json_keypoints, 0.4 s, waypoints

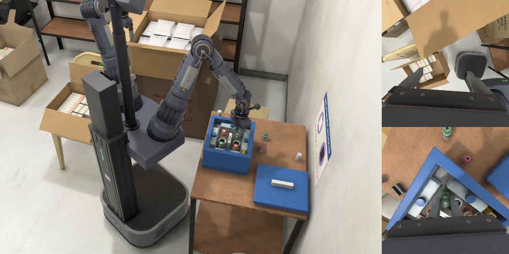R 318 -420 124, 1 0 -100, -26 -96 0, 22. L 311 455 292, 0 0 -100, 0 -100 0, 110. Base. Camera -754 -1111 1436, 51 48 -72, 71 -71 2
{"right": {"points": [317.1, -419.8, 244.4, 323.8, -399.6, 124.4, 312.7, -440.6, 124.4]}, "left": {"points": [311.4, 455.4, 411.7, 311.2, 390.3, 291.7, 311.2, 520.3, 291.7]}, "base": [0.0, 0.0, 0.000]}

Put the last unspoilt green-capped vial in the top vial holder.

{"right": {"points": [317.3, -419.0, 234.9, 322.9, -402.8, 114.9, 313.8, -436.1, 114.9]}, "left": {"points": [311.2, 455.3, 411.7, 311.2, 390.3, 291.7, 311.2, 520.3, 291.7]}}
